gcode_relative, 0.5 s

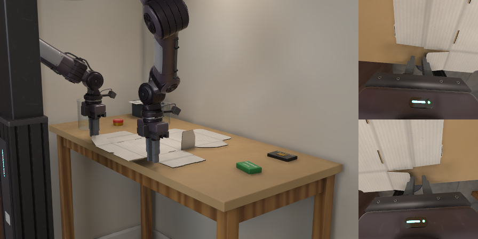R 242 -170 26, 0 -1 -100, 3 -100 1, 18. L 227 223 26, 0 1 -100, 4 -100 -1, 18. Base. Camera -511 -1349 450, 57 79 -21, 81 -59 0

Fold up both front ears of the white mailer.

T1 G91 G1 X-0.9 Y32.0 Z34.5 A0.0 B0.0 C0.0 S19.4
T2 G91 G1 X0.6 Y-32.7 Z35.2 A0.0 B0.0 C0.0 S19.3
